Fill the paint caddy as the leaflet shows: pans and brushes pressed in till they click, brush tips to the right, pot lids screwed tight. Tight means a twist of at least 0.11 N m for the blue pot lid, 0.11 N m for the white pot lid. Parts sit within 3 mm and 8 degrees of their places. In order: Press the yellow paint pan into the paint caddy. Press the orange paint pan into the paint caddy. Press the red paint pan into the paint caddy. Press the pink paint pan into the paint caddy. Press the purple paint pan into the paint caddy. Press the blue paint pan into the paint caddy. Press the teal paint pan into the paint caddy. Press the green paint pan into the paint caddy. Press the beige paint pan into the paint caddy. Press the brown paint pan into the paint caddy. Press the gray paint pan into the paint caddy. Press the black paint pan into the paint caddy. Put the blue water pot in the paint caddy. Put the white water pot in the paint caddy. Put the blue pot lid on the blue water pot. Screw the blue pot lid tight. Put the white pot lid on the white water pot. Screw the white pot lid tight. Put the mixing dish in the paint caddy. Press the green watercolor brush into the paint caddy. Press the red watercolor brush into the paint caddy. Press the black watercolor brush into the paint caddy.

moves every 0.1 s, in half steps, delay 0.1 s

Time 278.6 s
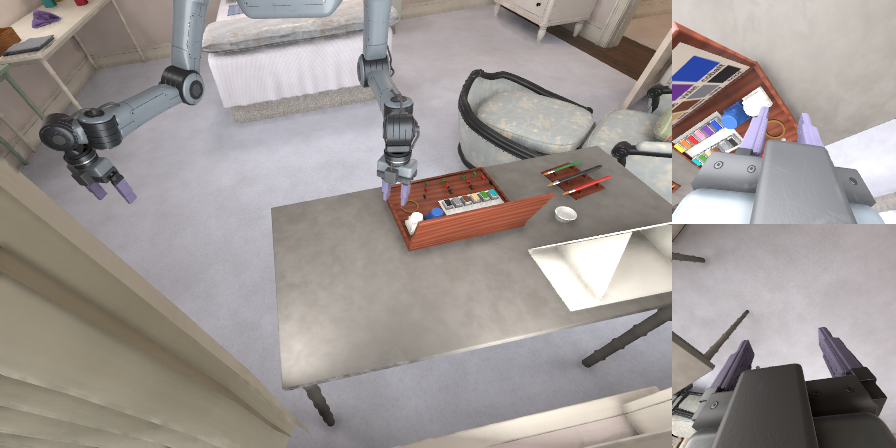C548 R326645413500600500403500522094e371601486 L525663414500600490414505551043e515611508

L418456511489522504500
L428462509491518502500e520494521
L443470508493514503500e522496511
L460480506e511500504
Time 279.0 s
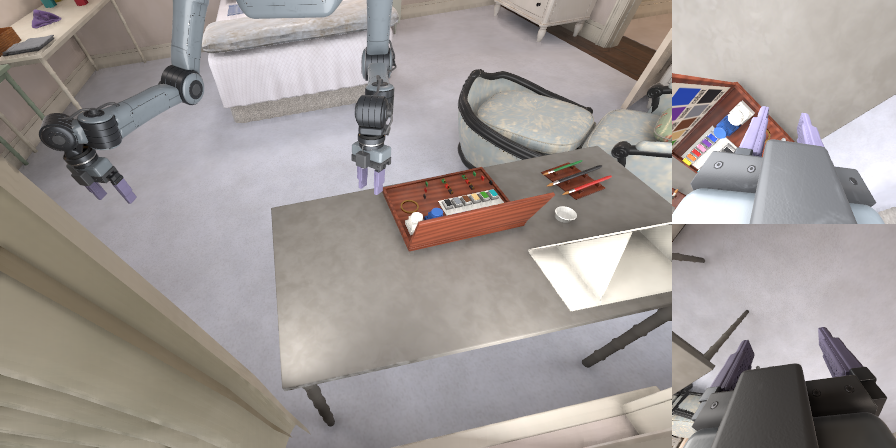C548 R326645413500600500403500522094e371601486 L506652416496598481424510564043e519609515

L474488505500504502500
L487494503
L496498501
hold
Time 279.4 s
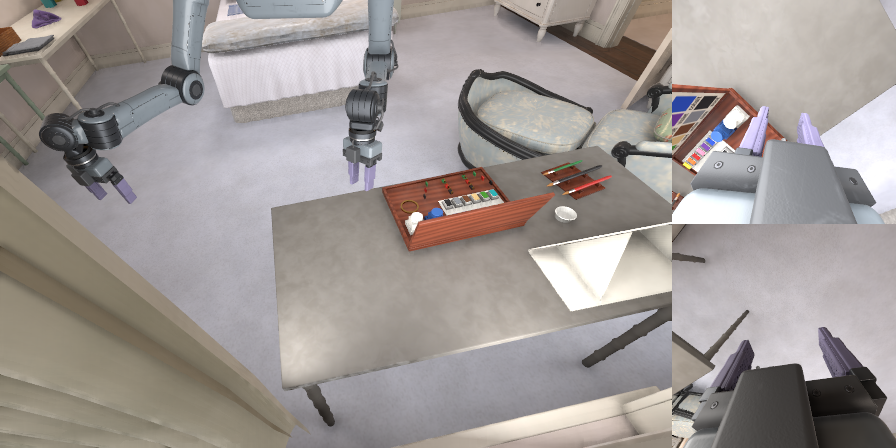C548 R326645413500600500402500522094e371601486 L501650417495598480426509566043e520609516

hold
R500502500 L500504500
R500512500e502512500 L500512500e504512501
R500526500e500526500 L500524500e504526501
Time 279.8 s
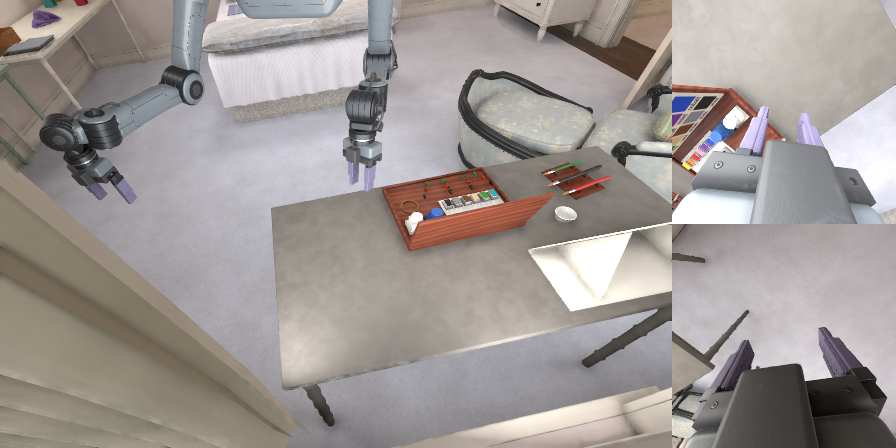C548 R326645413500600500402500522094e371601486 L501651417495598480426509566043e520609516

R502538500e500538500 L500536500e502538500
R500546500e502542498 L500546500e502540500
R500550500e504542499 L500550500e504540501
R500544500e502540498 L502544500e502540500
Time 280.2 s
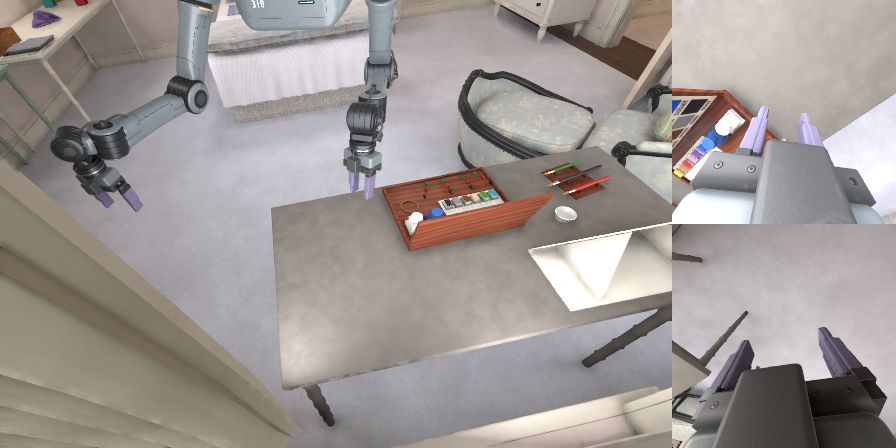C548 R326655413500600500403500522094e371608486 L501660417495598480426509566043e521617516

R500540500e500540500 L500540500e500540500
R500538500e500540500 L500540500e500540500
R500540500e500540500 L500540500e500540500
R500540500e500540500 L500540500e500540500
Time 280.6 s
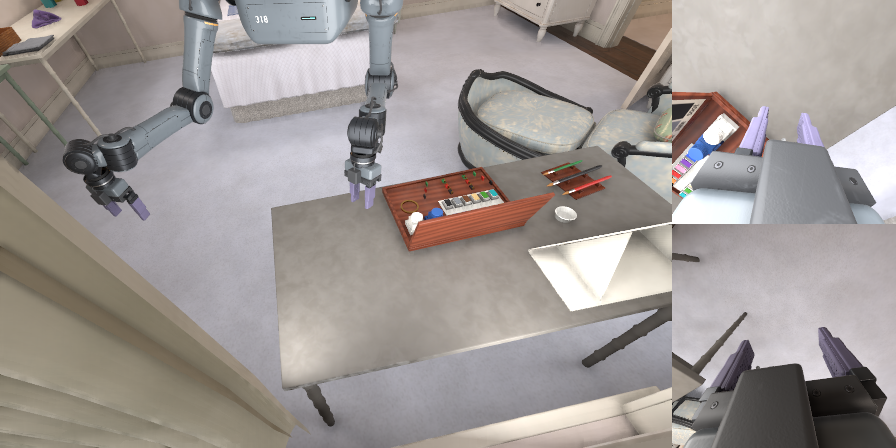C548 R326663413500600500402500522094e372617486 L501668417495598480426509566043e521625516

R500538500e500540500 L500540500e500540500
R500538500e500540500 L500538500e500540500
R500540500e500540500 L500538500e500540500
R500540500e500540500 L500540500e500540500
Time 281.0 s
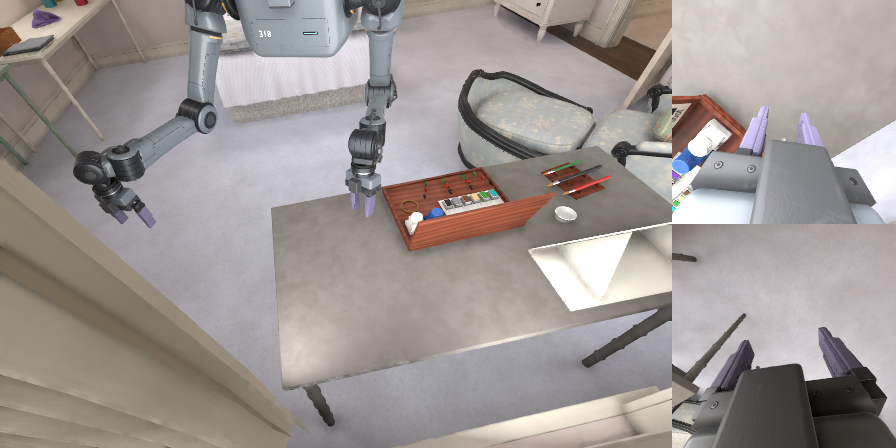C548 R326673413500600500403500522094e372626486 L501678417495598481426509566043e521634516

R500540500e500540500 L500542500e500540500
R500536500e498540500 L500536500e498540500
R500528500e496540501 L500528500e496540499
R500516500e496526501 L500516500e496528499
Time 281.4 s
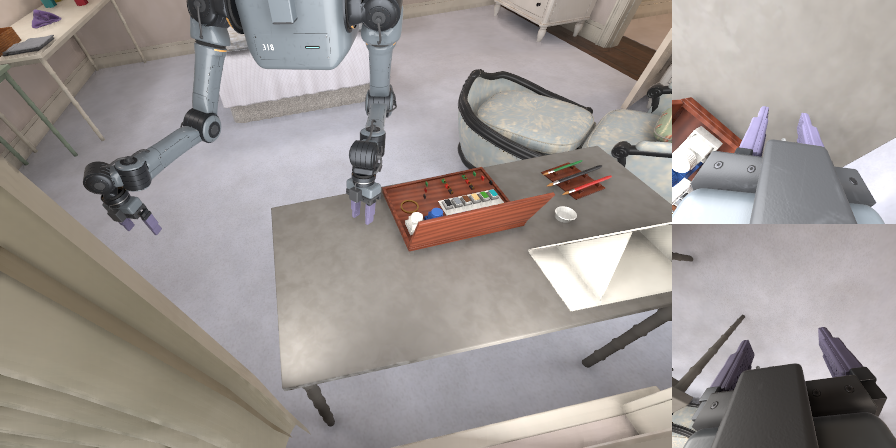C548 R326681413500600500403500522094e372635486 L501686417495598481426509566043e521643516

R500504500 Le498510500
hold
hold
hold
L503494488498500498500
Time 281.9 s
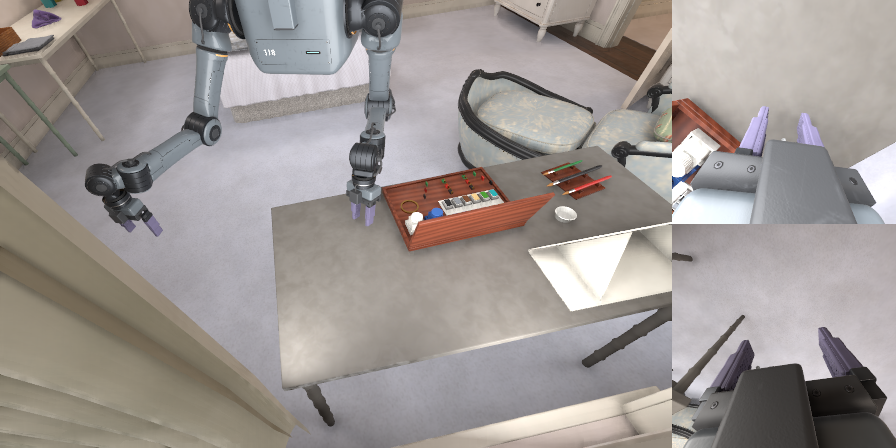C548 R326682413500600500402500522094e371638486 L501687417495598481426509566043e521647516

L504488470499498496500
L514480444498496491500
L521472423495492487529
L529468410492490488500
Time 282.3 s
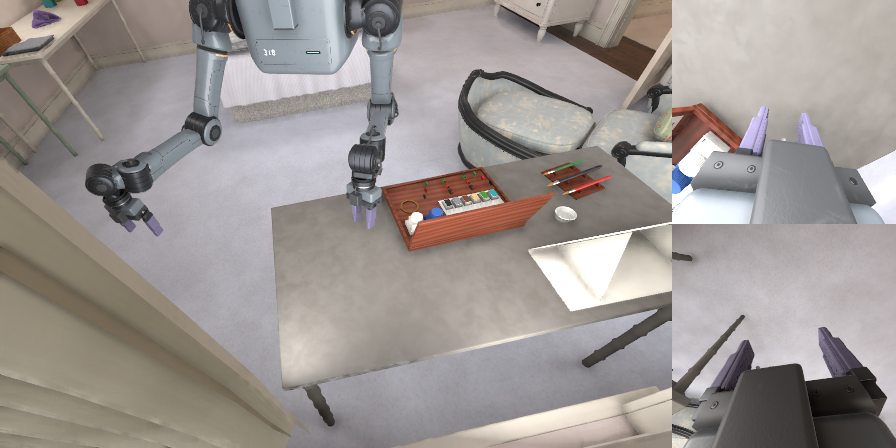C548 R326682413500600500402500522094e371638486 L502685411499598479425513565043e523649508

L535468405491488494500
L538468406490486500500
L542468409489486502500
L551468413491486502500
